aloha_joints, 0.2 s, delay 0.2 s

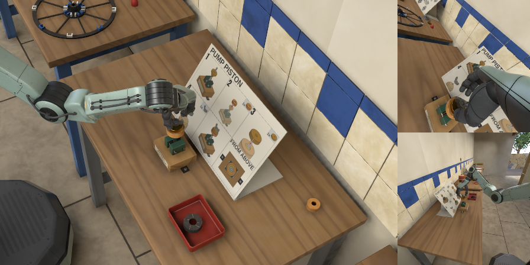R joints 48 49 71 38 -106 -62, 611 -402 184, 0 0 -100, 87 49 0, 46, tips 19 23 148, 31 87 150, 8 88 150, -13 50 75. Torso joints 643. Base. Camera 34 -1309 1469, 37 50 -78, 84 -54 5
[0.834, 0.849, 1.242, 0.656, -1.854, -1.080, 0.40, 0.019, 0.023, 0.148, 0.031, 0.087, 0.150, 0.008, 0.088, 0.150, -0.013, 0.050, 0.075, 0.643, 0.000, 0.000, 0.000]

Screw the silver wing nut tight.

[0.777, 0.828, 1.288, 0.642, -1.845, -1.023, 0.44, 0.019, 0.022, 0.148, 0.030, 0.091, 0.150, 0.008, 0.091, 0.150, -0.013, 0.048, 0.080, 0.643, 0.000, 0.000, 0.000]
